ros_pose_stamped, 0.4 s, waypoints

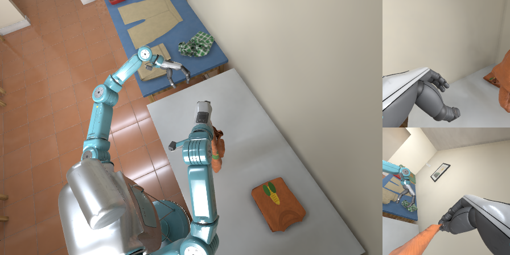R 535 67 1432, 31 39 -87, 54 68 50, 0, tips 13 43 125, 21 47 125, 5 51 125. L 570 404 1216, -2 -54 -84, -98 19 -10, 54, tips 15 -12 124, 21 -81 126, 4 -81 126. Base. Camera 374 -310 2118, 12 46 -88, 87 -47 -12
right_pose: {position: {x: 0.5349, y: 0.0666, z: 1.4324}, orientation: {x: 0.316, y: 0.913, z: 0.245, w: 0.084}}
right_gripper: {position: 0.0000}
right_thumb: {thumb_x: 0.0127, thumb_y: 0.0427, thumb_z: 0.1247}
right_index: {index_x: 0.0214, index_y: 0.0473, index_z: 0.1247}
right_middle: {middle_x: 0.0052, middle_y: 0.0511, middle_z: 0.1255}
left_pose: {position: {x: 0.5705, y: 0.4041, z: 1.2163}, orientation: {x: 0.598, y: -0.751, z: 0.213, w: 0.184}}
left_gripper: {position: 0.0539}
left_thumb: {thumb_x: 0.0152, thumb_y: -0.0123, thumb_z: 0.1245}
left_index: {index_x: 0.0208, index_y: -0.0811, index_z: 0.1256}
left_middle: {middle_x: 0.0040, middle_y: -0.0814, middle_z: 0.1255}
base: {forward: 0.0000, left: 0.0000, turn_left: 0.000}

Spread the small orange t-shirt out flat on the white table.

right_pose: {position: {x: 0.5159, y: 0.0725, z: 1.4325}, orientation: {x: 0.296, y: 0.920, z: 0.244, w: 0.077}}
right_gripper: {position: 0.0004}
right_thumb: {thumb_x: 0.0206, thumb_y: 0.0812, thumb_z: 0.1027}
right_index: {index_x: 0.0173, index_y: 0.0232, index_z: 0.1112}
right_middle: {middle_x: 0.0052, middle_y: 0.0364, middle_z: 0.1179}
left_pose: {position: {x: 0.5675, y: 0.3735, z: 1.2122}, orientation: {x: 0.530, y: -0.806, z: 0.189, w: 0.187}}
left_gripper: {position: 0.0561}
left_thumb: {thumb_x: 0.0153, thumb_y: -0.0120, thumb_z: 0.1245}
left_index: {index_x: 0.0208, index_y: -0.0819, index_z: 0.1256}
left_middle: {middle_x: 0.0040, middle_y: -0.0816, middle_z: 0.1255}
